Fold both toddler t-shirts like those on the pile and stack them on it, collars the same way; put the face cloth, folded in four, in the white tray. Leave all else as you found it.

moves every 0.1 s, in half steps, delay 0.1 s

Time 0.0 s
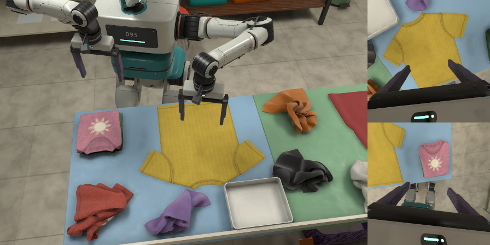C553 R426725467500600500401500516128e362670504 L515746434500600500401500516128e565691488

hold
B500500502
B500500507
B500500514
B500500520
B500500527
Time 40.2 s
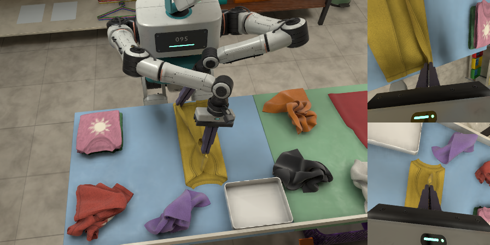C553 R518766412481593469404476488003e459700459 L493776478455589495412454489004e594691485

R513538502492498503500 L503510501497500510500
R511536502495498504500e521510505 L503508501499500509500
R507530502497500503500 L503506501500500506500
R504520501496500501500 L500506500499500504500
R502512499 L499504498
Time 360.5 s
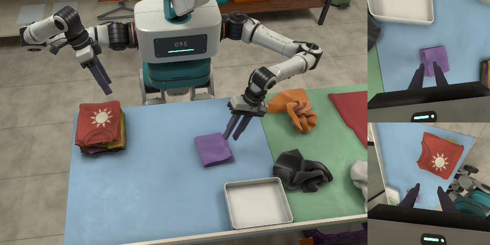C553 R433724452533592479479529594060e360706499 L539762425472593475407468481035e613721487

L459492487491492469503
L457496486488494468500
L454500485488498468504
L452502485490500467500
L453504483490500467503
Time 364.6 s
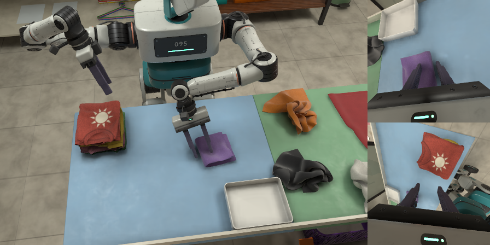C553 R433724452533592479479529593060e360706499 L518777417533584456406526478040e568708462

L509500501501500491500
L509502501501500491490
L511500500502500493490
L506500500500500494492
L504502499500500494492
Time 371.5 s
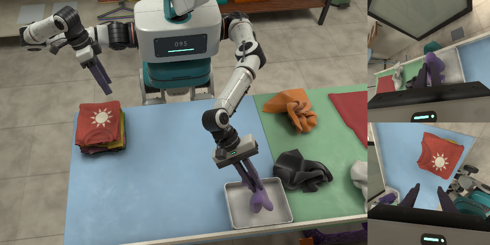C553 R433724452533592479479529593060e360706499 L556745366551574456416552490011e555698463

L520498501
L526498501
L530498502502498499500
L532498501
L535500502500498500500
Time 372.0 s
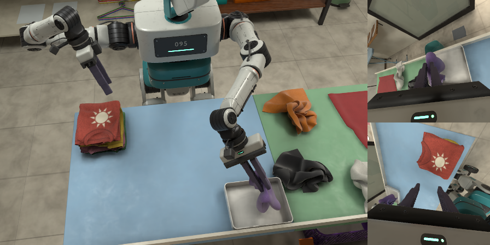C553 R433724452533592479479529593060e360706499 L563745366552574457416553489011e559697463

L537500502
L537500503
L540502505500498500500
L533504503
L522508503500498500500
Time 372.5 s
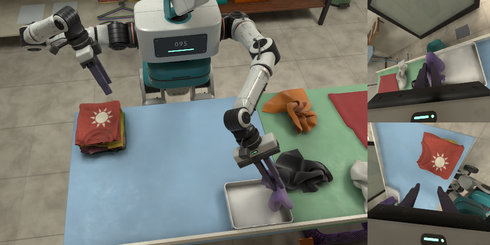C553 R433724452533592479479529593060e360706499 L573745367552574457416553488011e566696465

L509518501
L497524499
L484522497
L471514498500502500500
L464510496
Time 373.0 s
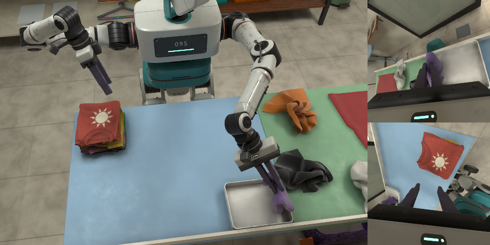C553 R433724452533592479479529593060e360706499 L573750367553574458416553487011e568698464

L464510496500504500500
L466512495
L469514496
L471516498500502500500
L476514498
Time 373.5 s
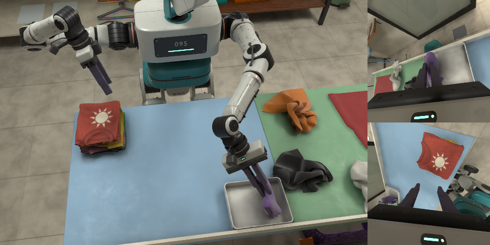C553 R433724452533592479479529593060e360706499 L563753366552574457416553489011e562700463

L482512498500502500500
L489508498
L495504498
hold
hold
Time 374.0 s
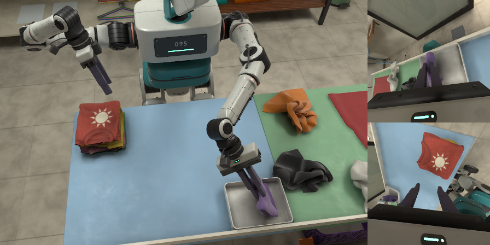C553 R433724452533592479479529593060e360706499 L560756365551574456416553490011e559702462

L494504500
L485510499
L478518497501500497500
L475522494
L473528495
L473532497499500498500
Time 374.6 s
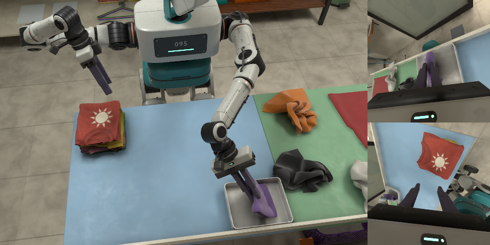C553 R433724452533592479479529593060e360706499 L556759364552573457416554490011e554705461

L477534496
L482532496501502497500
L486526497
L491520499499500498500
L497510499
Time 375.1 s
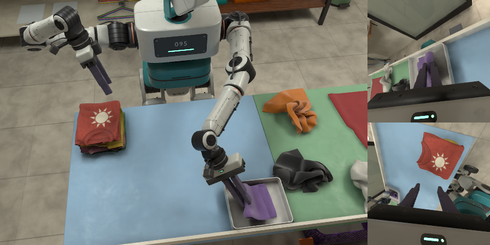C553 R433724452533592479479529593060e360706499 L550768363553573457417555491011e547711460

hold
hold
hold
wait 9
L502506499501500504500
L503514501500500506500
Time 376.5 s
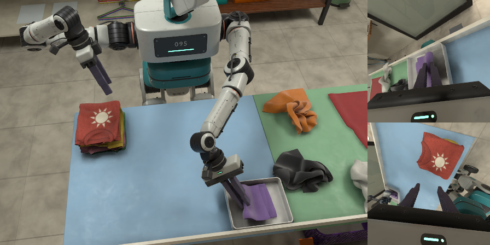C553 R433724452533592479479529593060e360706499 L550769363554572456417555490011e547712460

L504524501498500511500
L504528501497500516500
L502524499499502515500
L498518501500502513500
L498510501501500508500
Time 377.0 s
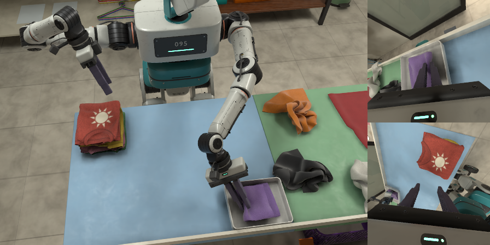C553 R433724452533592479479529593060e360706499 L551775363545577455412546490011e554712460

hold
hold
hold
L500502500499500503505
L503500501499500503510
L503498501
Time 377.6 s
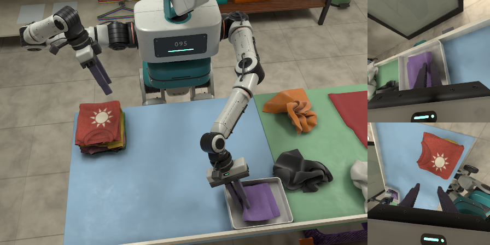C553 R433724452533592479479529593060e360706499 L550776363543578455410543489011e556712460

L500496500499500504517
L500496500
L503494501499500503497
L500496500501500502490
L500498500501500502490
